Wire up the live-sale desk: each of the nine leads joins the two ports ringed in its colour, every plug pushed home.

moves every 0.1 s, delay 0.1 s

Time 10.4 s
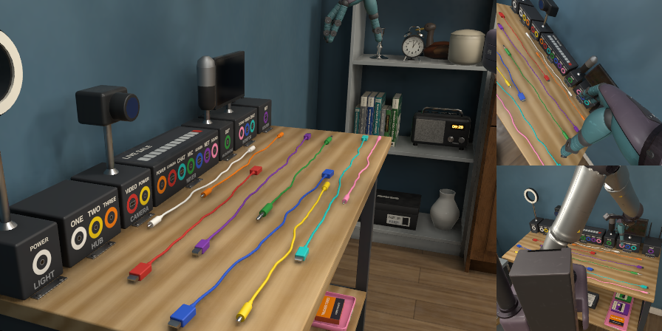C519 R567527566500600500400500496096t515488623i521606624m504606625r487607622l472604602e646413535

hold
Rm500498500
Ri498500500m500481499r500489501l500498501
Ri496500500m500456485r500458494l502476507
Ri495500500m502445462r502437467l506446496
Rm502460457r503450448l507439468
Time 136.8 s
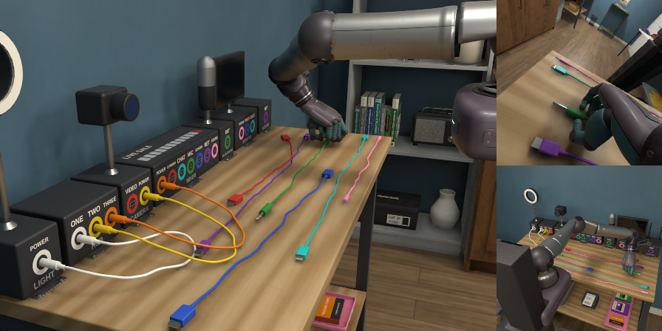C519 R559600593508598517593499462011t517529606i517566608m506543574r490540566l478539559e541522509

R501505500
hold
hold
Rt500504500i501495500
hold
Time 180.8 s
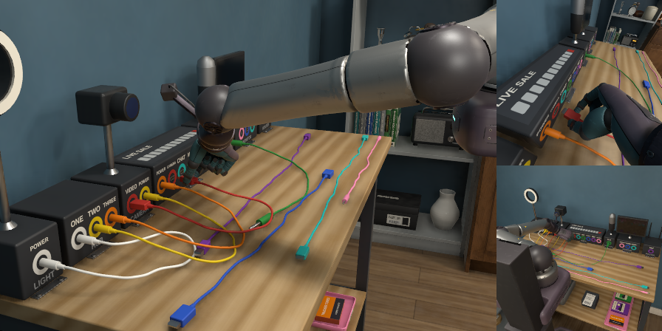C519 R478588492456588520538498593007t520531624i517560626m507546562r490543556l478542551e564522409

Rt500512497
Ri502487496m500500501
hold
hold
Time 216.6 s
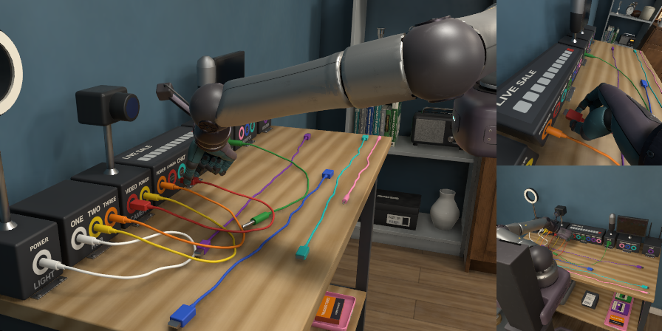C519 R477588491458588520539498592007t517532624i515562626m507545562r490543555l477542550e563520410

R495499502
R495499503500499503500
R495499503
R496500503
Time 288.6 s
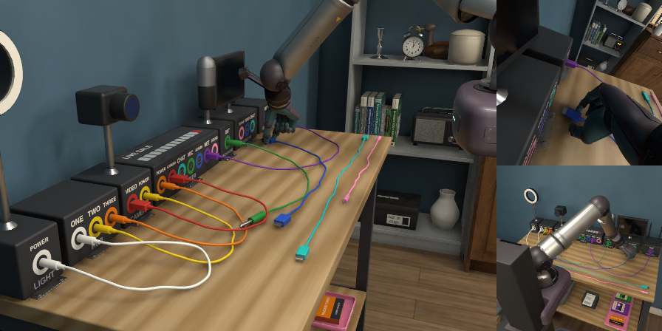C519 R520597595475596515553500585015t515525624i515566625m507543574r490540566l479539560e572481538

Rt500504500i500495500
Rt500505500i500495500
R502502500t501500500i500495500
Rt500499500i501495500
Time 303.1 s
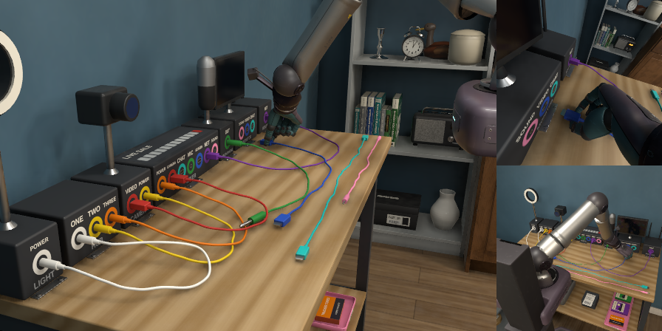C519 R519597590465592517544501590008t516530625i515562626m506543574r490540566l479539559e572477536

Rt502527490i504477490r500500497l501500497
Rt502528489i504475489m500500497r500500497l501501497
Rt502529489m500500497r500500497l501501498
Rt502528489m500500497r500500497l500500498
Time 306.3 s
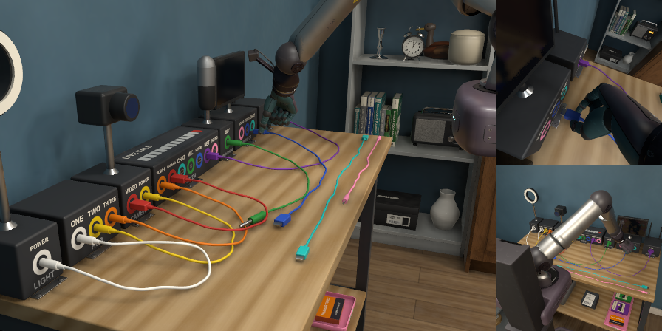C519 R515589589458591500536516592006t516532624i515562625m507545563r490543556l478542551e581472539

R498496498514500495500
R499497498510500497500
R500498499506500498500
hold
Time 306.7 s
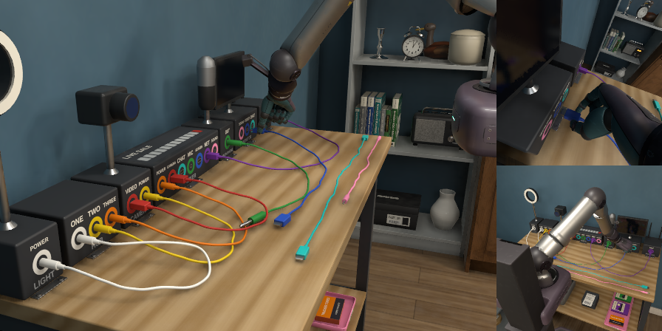C519 R514588589463592514536501593006t516532624i515562625m507545563r490543556l478542551e574471533

hold
hold
hold
R499500499499502500500
R499500499499503501500
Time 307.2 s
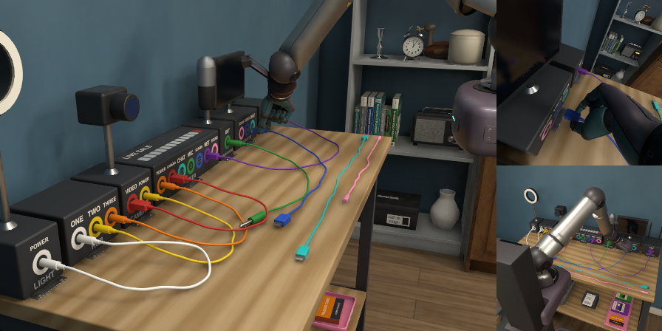C519 R514588589464592515536499593006t516532624i515562625m507545563r490543556l478542551e573471533

R498500500499503501500
R498499500
R497499501
R497499501
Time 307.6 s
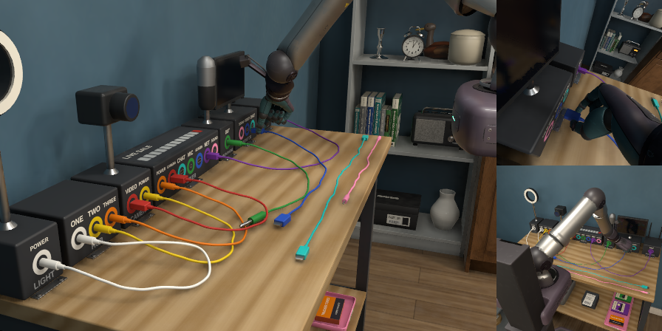C519 R513588589464592515539500592006t516532624i515562625m507545563r490543556l478542551e572472533

R497499501
R496499501
R496499501
R496499500
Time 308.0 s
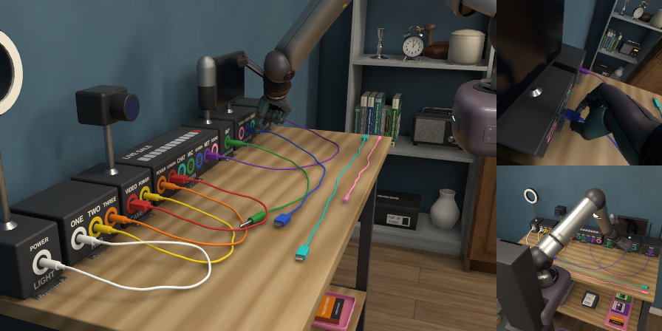C519 R512588590464592515539500592006t516532624i515562625m507545563r490543556l478542551e572473533

R495499499
R494499498500500500500t502515496i503484495
Rt502517494i503481493
Rt503520493i504479492
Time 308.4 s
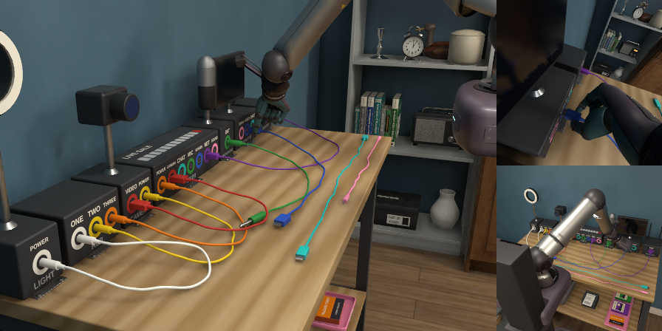C519 R511588590464592515540500592006t515533624i515562625m507545563r490543556l478542551e572473533

Rt504522492i504476490
Rt504524491i505473489
Rt504525490i505472488
hold
R496500498500500501500t506534484i507465482
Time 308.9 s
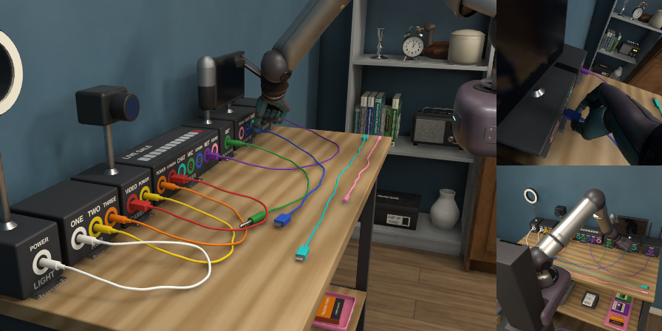C519 R511588590464592516540500592005t515533624i515562625m507545563r490543556l478542551e571473533

R494500498500502501500t506535483i507463480
R493499497501503500500i507462479
R492499496503503500500t507535482
R491499496504503499500
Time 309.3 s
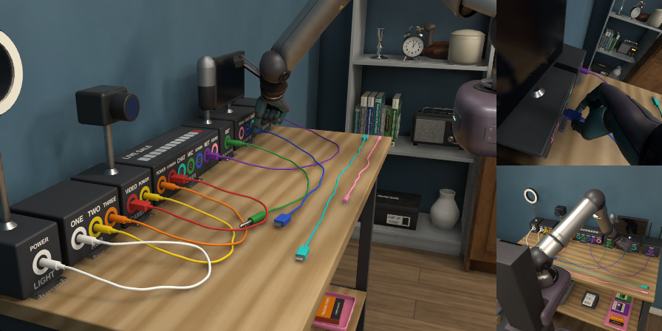C519 R511588590465592517542500591004t514534624i515562625m507545563r490543556l478542551e571474533

R491500496504503500500t507535483i508463480
R490500497501502500500
R490500498497501502500
R491499498496500503500
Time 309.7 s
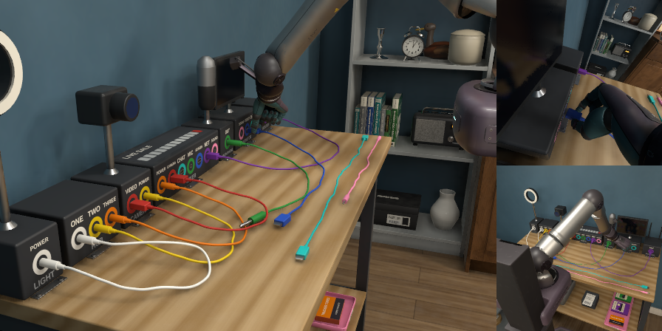C519 R510589589467592522546496589004t515535624i515563625m507545563r490543556l478542551e568475531

hold
R491499498498498502500
R491499498
Rt507533484
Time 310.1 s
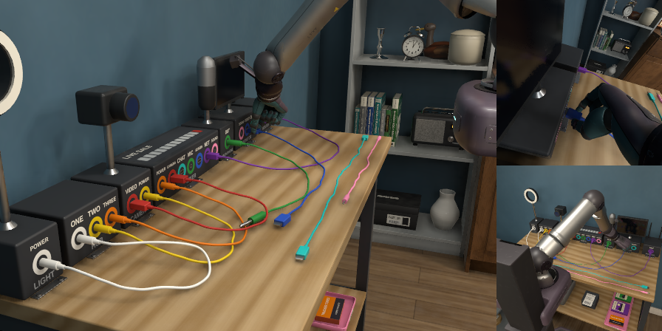C519 R510589589466592519547499588004t515535624i515564625m507545563r490543556l478542551e569475532

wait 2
R492499499
R491499500
R491499500503499500500
R491499500504499500500t505535482
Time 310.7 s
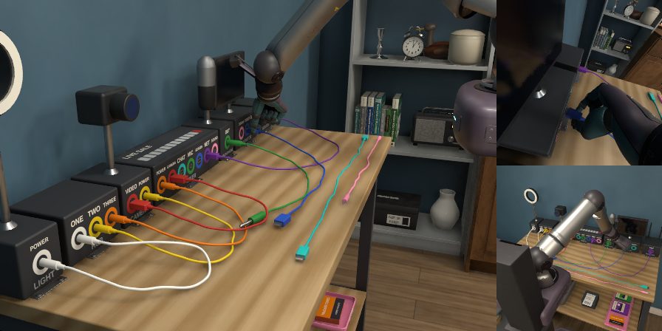C519 R509589589466592518547500588004t515536624i515564625m507545563r490543556l478542551e569475532

R491499501500499501500
R492499502495498503500
R492500502495498503500
R492499500499498502500
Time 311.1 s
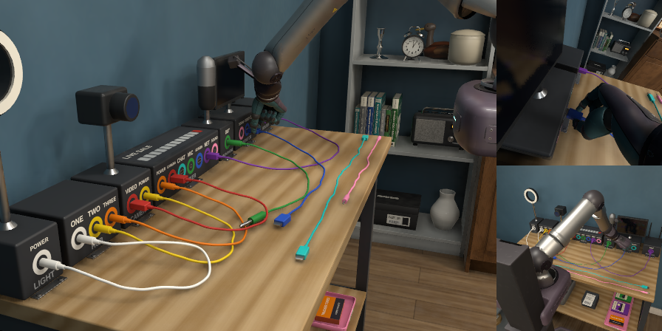C519 R509589590467592519547499588003t512536623i515564626m507545563r490543556l478542551e569476532

hold
hold
hold
Rt511533483
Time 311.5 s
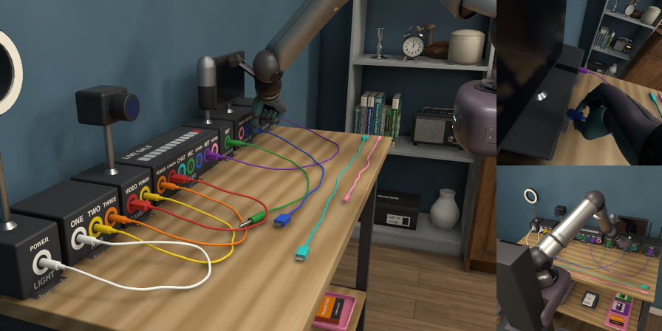C519 R509588590466592518547500588003t510537623i515565626m507545563r490543556l478542551e569476533

hold
hold
R491500498t512538478i510456475
R491500499501499501500t512539477i510455474
R490500499502499500500i510455473
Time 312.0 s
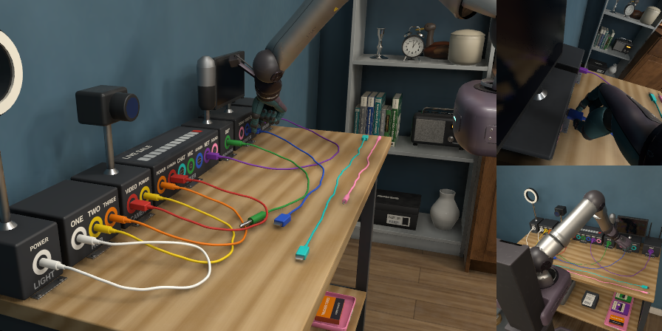C519 R509588590466592518547500588003t511537623i515565626m507545563r490543556l478542551e569476533

R490500499503499500500t510538477
R490500499499498501500
R490500500496498503500
Rt512534480i511450472
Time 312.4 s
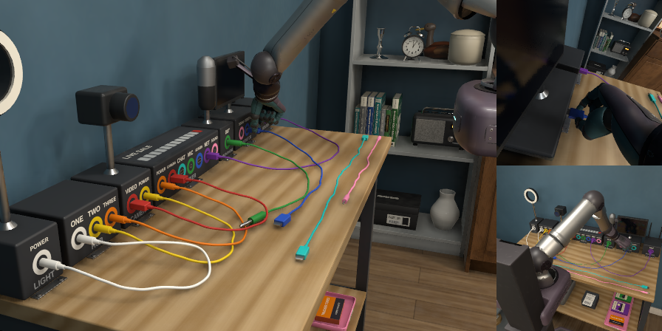C519 R508589590467592520547498588000t509541621i514569626m507545563r490543556l478542551e568476532

R490499499500498502500
hold
Rt512534480i510451473
hold
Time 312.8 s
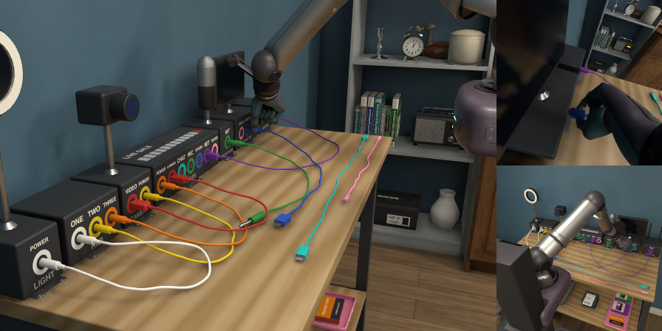C519 R508588590466592518547500588000t508542620i514569626m507545563r490543556l478542551e569476533

hold
hold
R492500497t513530483i510450475
R491501497500499502500t513528485i509452477
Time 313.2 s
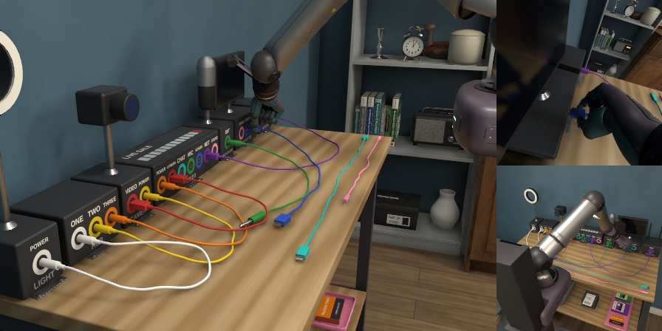C519 R508588590466592519547500588000t506544620i514570626m507545563r490543556l478542551e569476533

R491501496502498502500t513527486i509453478
R490501495503498503500t513525487i509454479
R490500495500498503500i509455480
R490500496497498504500t512525487
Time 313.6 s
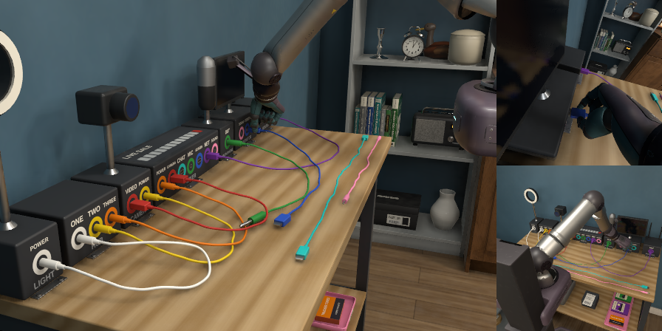C519 R507589590465591521547498588000t506544620i514571626m507545563r490543556l478542551e568476532

Rt512524488
R490500496499498502500i509455481
hold
R489500496501498501500
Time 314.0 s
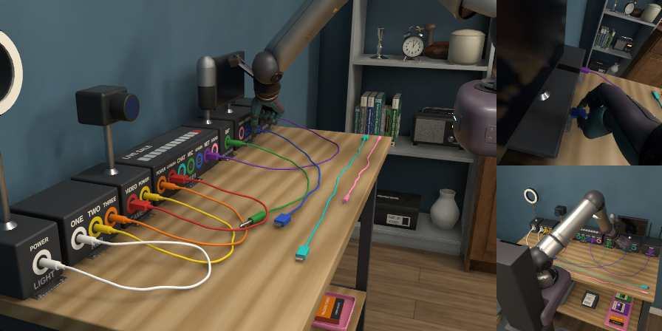C519 R507588590463591519548501588000t506544620i514571626m507545563r490543556l478542551e569476532

hold
hold
hold
R492500497t512522489i508455481
R494500498
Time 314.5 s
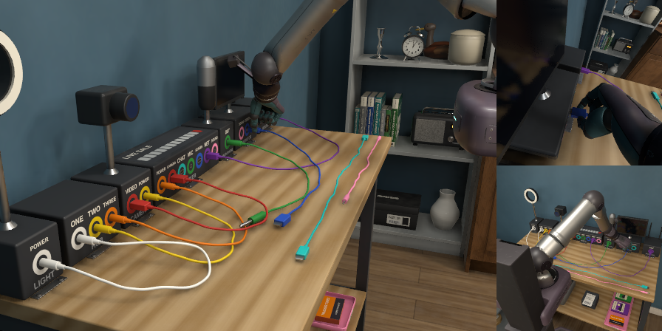C519 R507588590464591520548499588000t506545620i514572626m507545563r490543556l478542551e568476532

R496500499
R497500499
R497500499
R496500498
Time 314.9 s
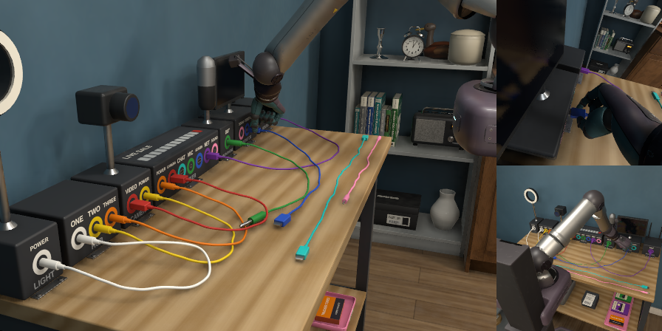C519 R508589590463591520547500588000t507544620i515570626m507545563r490543556l478542551e568476532

hold
Rt511524487i507457481
hold
hold
Rt502492501i500495499
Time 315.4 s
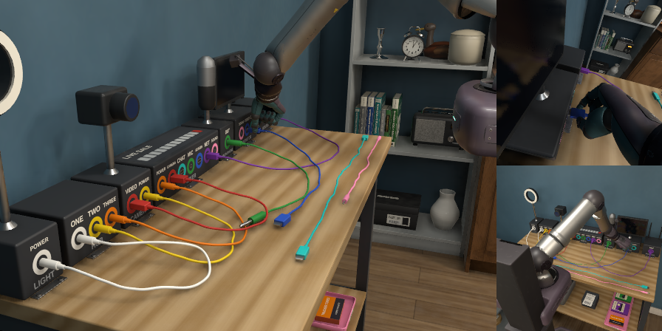C519 R508589590463591520547500588000t507543620i515570626m507545563r490543556l478542551e568476532

Rt502488500i499512500
Rt502486500i500512501
Rt500492499i501513500
Rt501499502i503506500
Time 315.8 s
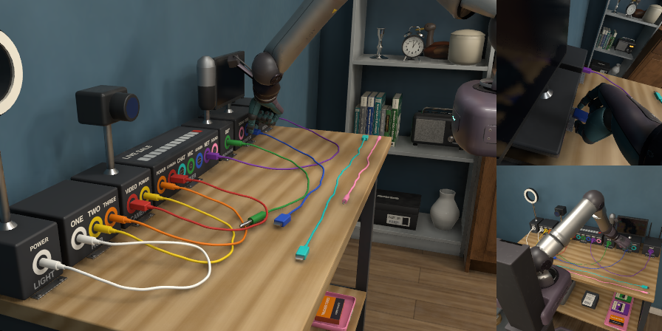C519 R506589589462591519546500589014t509532621i514578626m507545563r490543556l478542551e568476532

Rt502503503i505502499
Ri504499499
Rt501501501i503498499
Rt501500501i502499500
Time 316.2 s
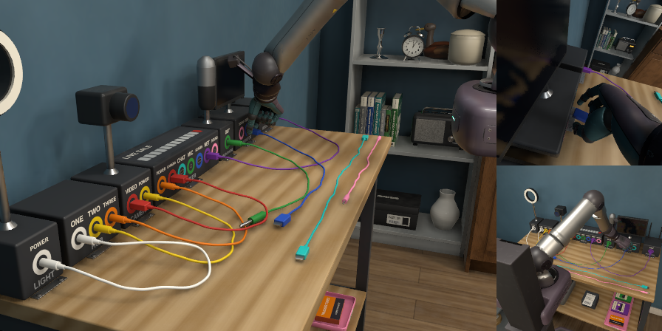C519 R506589589462591519546500589017t510531623i519582626m507545563r490543556l478542551e568476532

hold
Ri501500500
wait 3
R503496500500499500500t504494500i494489500m500499512r500497511l501497509
R505492501500497499500
R510490501499496499500i496489500r500498508
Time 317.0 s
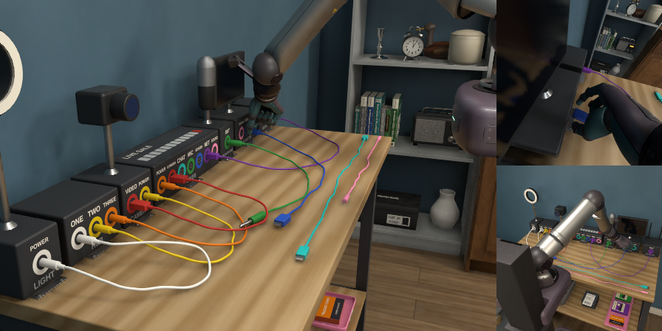C519 R506589590462591519546500589017t511531624i521581625m507544563r490543556l478542551e569476532

R513491499499495499500t501504499i499499499m500500502
R517497496499495499500t501515496i501491497m500500498r500500498l500501498
R518502494500495498500t500503499i500494499m499500500r500501500l500500499
R515507494500495498500t501508498i501486497m500500498r500501498l500500498
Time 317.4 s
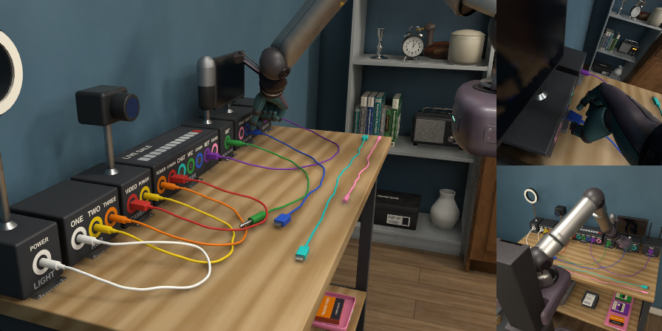C519 R510586589462591516541501591010t515532623i516569624m507543574r490540565l479539559e572472532

R511510496500496498500t502514495i503480494m500500497r500500497l500500498
R506510498500497499500t500492502i499506502m500500501r500500501l500500501
R503509499
Rr500500502
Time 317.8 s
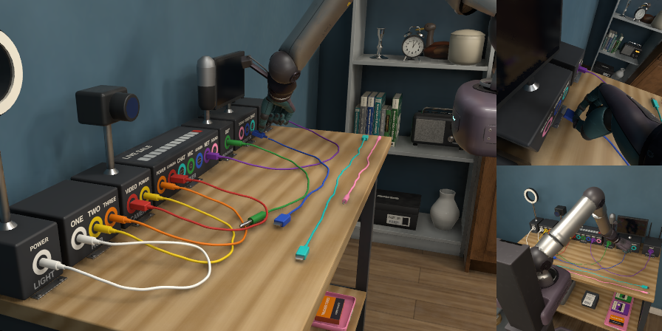C519 R514589588464592514537500593000t516540621i517554622m506543571r490540563l478539557e572471532

Rr500500501
hold
hold
hold
hold
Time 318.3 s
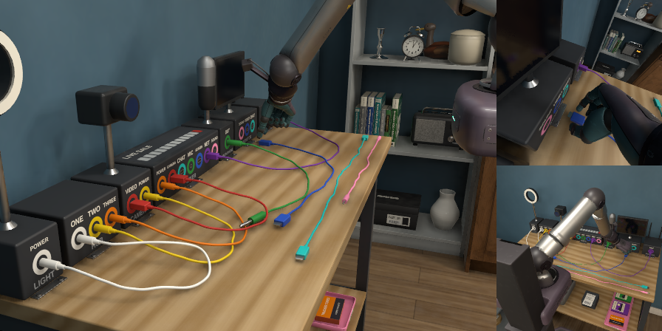C519 R514590588464592514536500593015t515526624i515568626m506543574r490540566l478539559e572472533

R501493499
R504486499
R512480496
R522480494
R530484492
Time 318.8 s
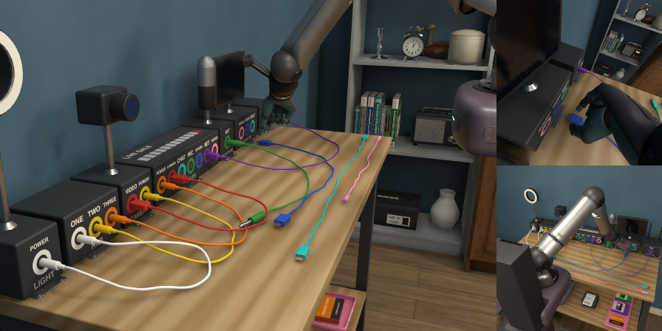C519 R515587588464592514536500593015t515526624i515568626m506543574r490540566l478539559e574469532

R533488491
R524493493
hold
R505499498
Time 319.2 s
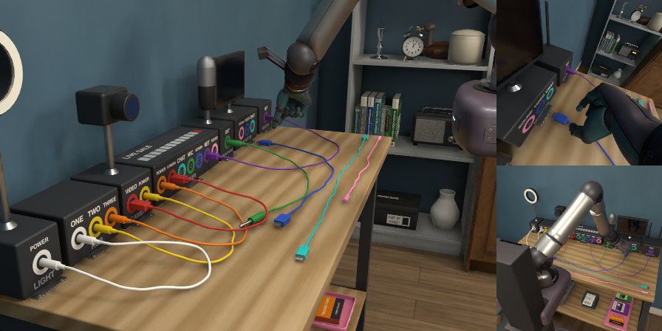C519 R525583585463592514536500593015t515526624i515568626m506543574r490540566l478539559e579462530

hold
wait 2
R501499500t500496501i500506501
Rt499484502i499518502
Rt500472501i500528500
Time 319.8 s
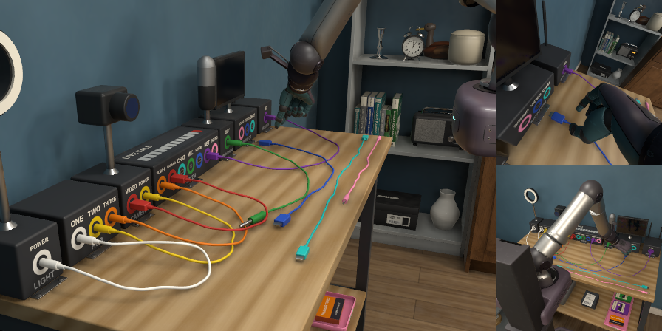C519 R526582585464592514536500593016t515525624i515569626m506543574r490540566l478539559e579462529

Rt500470499i500527498
Rt501477497i501520496
hold
hold
